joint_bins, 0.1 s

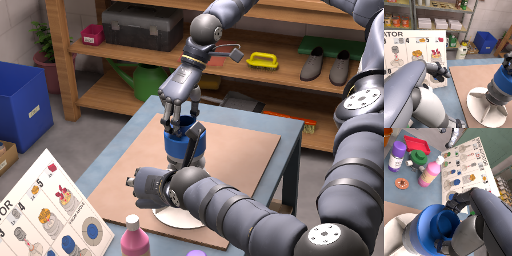R joints 102 30 -109 104 97 -38 1, 494 11 248, 0 1 -100, 33 94 1, 46, tips 14 14 124, 24 75 125, 6 75 125, -10 43 55, -22 42 50. L joints 64 92 -79 128 87 -21 52, 441 245 262, 4 -71 -70, -100 -5 0, 82, tips 15 2 124, 24 -95 125, 6 -96 125, -10 -40 66, -21 -39 59. Torso joints 704. Base. Camera 17 1151 1040, 31 -78 -54, -94 -35 -4

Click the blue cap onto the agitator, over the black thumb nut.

127 128 128 127 127 129 128 83 128 128 128 128 128 128 128 128 128 128 128 128 128 128 128 128 128 128 128 128 128 128 219 128 128 128 128 128 128 128 128 128 128 128 128 128 128 128 128 128 128 128
